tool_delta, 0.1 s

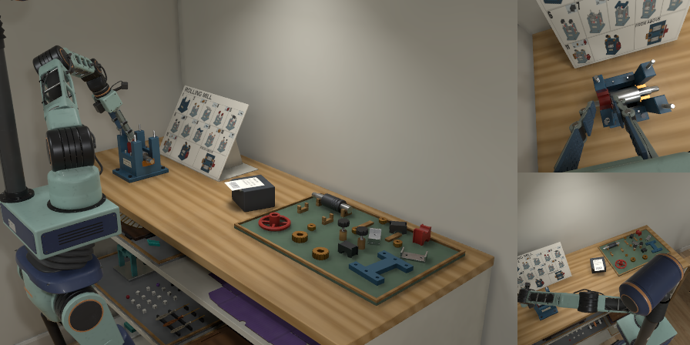R -504 678 2185, 33 90 28, 64 0 -77, 39. Base. Camera 830, 0 36 93, 100 1 0

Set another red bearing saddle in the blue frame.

R510500453500500500500 B500500500
